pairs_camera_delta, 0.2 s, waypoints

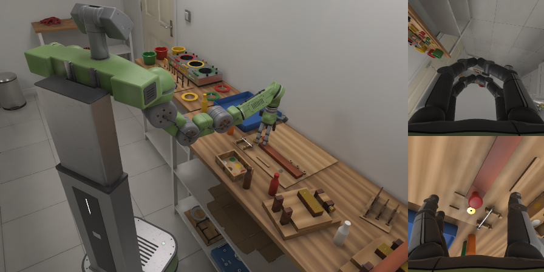R 321 -6 1499, -4 80 59, -49 50 -71, 126, tips 18 -76 146, 18 72 149, -18 74 147, -18 -75 147. L -710 -361 1620, -6 15 99, -86 49 -13, 0, tips 18 8 146, 18 -5 146, -18 -6 145, -18 7 145. Base. Camera 961, 4 -80 -59

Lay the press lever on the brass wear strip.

R: position x=+5 y=-5 z=-13 rotation rx=-0.7 ry=+13.0 rz=+9.7 grip=-17 thumb thumb_x=+0 thumb_y=+15 thumb_z=+1 index index_x=+0 index_y=-9 index_z=-2 middle middle_x=+0 middle_y=-15 middle_z=+0 ring ring_x=+0 ring_y=+16 ring_z=+0 | L: position x=+0 y=+0 z=+0 rotation rx=-0.3 ry=+0.1 rz=-0.2 thumb thumb_x=+0 thumb_y=-2 thumb_z=-1 index index_x=+0 index_y=+3 index_z=-2 middle middle_x=+0 middle_y=+3 middle_z=-1 ring ring_x=+0 ring_y=-1 ring_z=-1 | base forward=+0 left=+0 turn_left=+0.0
